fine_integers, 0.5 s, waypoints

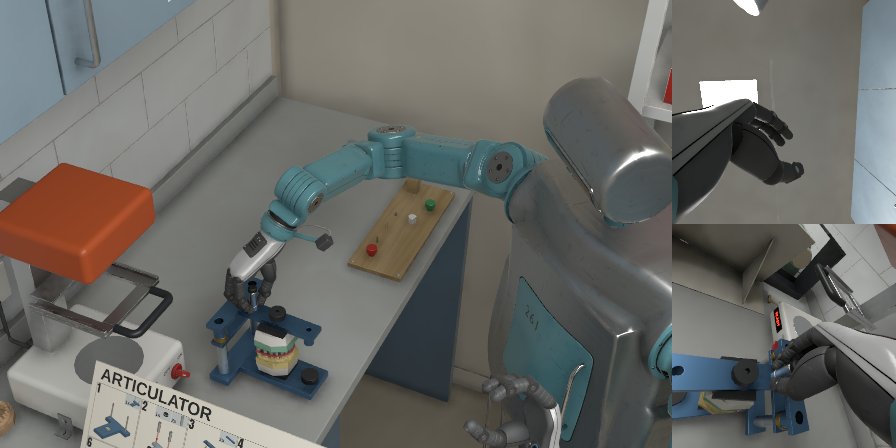R 482 -357 1061, -1 0 -100, 100 9 -1, 8, tips 14 35 124, 23 58 125, 6 59 124. L 384 216 1344, 85 -7 52, 53 9 -84, 36, tips 15 -21 124, 24 -72 126, 6 -72 125. Base. Camera 841 831 2207, -31 -72 -62, -92 40 0
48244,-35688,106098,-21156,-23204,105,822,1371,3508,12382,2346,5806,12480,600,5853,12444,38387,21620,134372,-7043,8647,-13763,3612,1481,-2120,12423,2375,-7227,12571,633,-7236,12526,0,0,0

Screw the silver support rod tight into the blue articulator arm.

48337,-35586,106203,-26399,-17001,5,0,1591,4443,12062,2247,5358,12329,565,5560,12267,38413,21633,134358,-7048,8651,-13762,3612,1481,-2120,12423,2375,-7227,12571,633,-7236,12526,2,16,-2
